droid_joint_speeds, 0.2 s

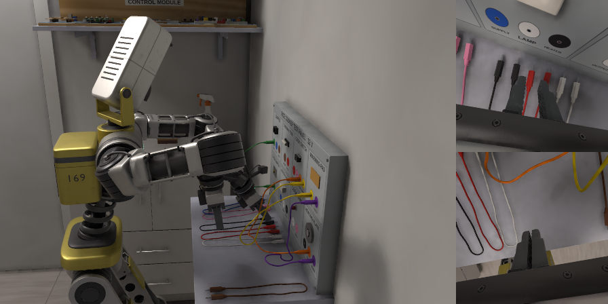R joints 119 41 -120 138 -92 70 -79, 314 -142 103, 16 -2 -99, -12 -99 0, 3. L joints 86 10 -102 97 49 -79 95, 496 -26 54, 58 0 -82, 0 -100 0, 20. Torso joints 417. Base. Camera 91 -1164 685, 22 92 -32, 97 -23 1

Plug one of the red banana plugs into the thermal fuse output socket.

[-0.05, -0.02, -0.04, 0.00, -0.08, -0.03, 0.03, 0.94, -0.19, -0.06, -0.19, -0.31, -0.18, 0.29, -0.01, 0.82, 0.019, 0.000, 0.000, 0.00]
